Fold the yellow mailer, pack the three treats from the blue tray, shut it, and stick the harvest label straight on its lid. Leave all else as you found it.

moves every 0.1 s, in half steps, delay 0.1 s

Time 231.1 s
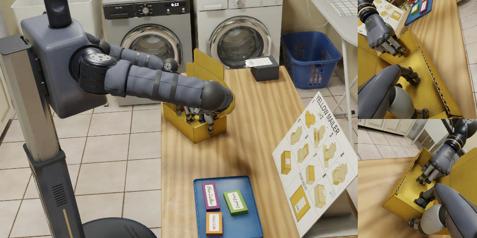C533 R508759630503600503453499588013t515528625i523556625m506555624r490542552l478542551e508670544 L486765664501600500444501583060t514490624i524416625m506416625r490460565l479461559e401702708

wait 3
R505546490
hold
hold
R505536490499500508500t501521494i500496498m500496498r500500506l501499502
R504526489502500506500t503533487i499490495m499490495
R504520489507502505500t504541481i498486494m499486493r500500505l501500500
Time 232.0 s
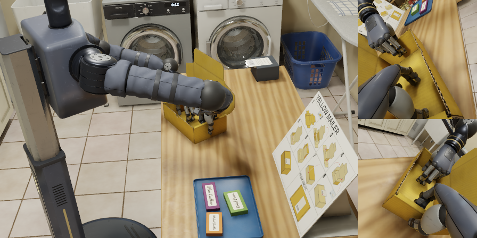C533 R508759630504600503452499588013t515528625i523556625m506555624r490542552l478542551e508670543 L486765664501600500444501583060t514490624i524416625m506416625r490460565l479461559e401702708

R503514492508502503500m499486492r500500503
R502512490510502505500m499486492
R501510492511502504500t503539481l500500499
R501510492510502502500r500499500
R501510492510504502500m496489494
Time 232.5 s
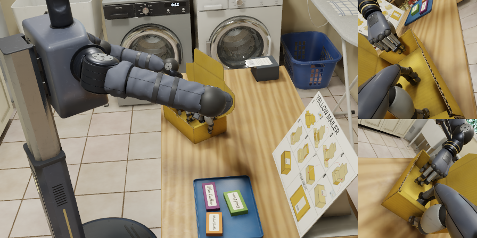C533 R509758630507599513452492587005t517532625i523552623m509552623r490544557l478541552e507672538 L486765665501600499444501583060t515491624i524416625m507416625r490460565l479461559e401702708

R501510492507504502500i497491496l500501499
R502510493507502502500
R502510493507502502500i498490495
hold
R503510495501504501500
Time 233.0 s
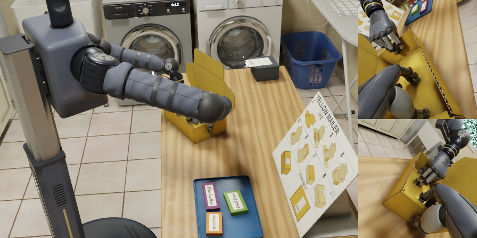C533 R508758629509598519452487587004t516533624i522552623m501553623r490544557l478542551e506674534 L486765665501600499444501583060t515491624i524416625m507417625r490460565l479461559e401702708

hold
Rm504487492
hold
hold
R502514496494502502500t502533484i498491496m503489493
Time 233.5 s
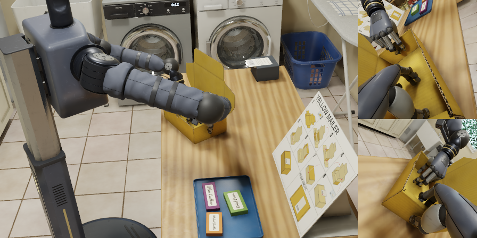C533 R509758629510597521452486587004t516534624i523552623m502553624r490544557l478542551e506674533 L486765665501600499444501583060t515491624i524416625m507417625r490460565l479461559e401702708

R500518497491502502500t502531486i498493496m503490494
R500526497490502504500t501529487i498493497m502491495
R500534497488502505500t501528488i498494497m499493496
R502540496t502527489
R502546496494500505500i499495498
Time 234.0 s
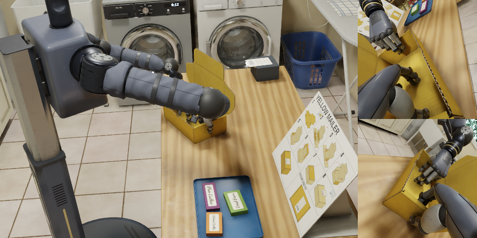C533 R509759629511598515453492588004t516533624i523552623m507553623r490544555l478542550e507671537 L486765664501600500444501583060t514491624i524416625m506416625r490460565l479461559e401702708

R502550496t502526489
R502552496t502526490 L497532505
R502552493
hold
hold
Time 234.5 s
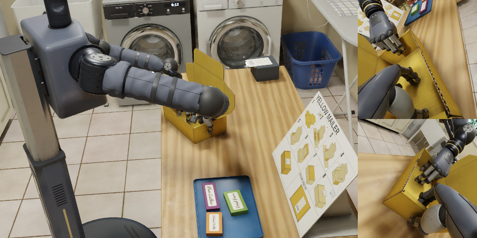C533 R509759629513598515452493588004t516533624i522552623m506552623r490543554l478542550e507671538 L486765664501600500444501583060t514490624i524416625m506416625r490460565l479461559e401702708

hold
R502550496
R502550493
hold
hold
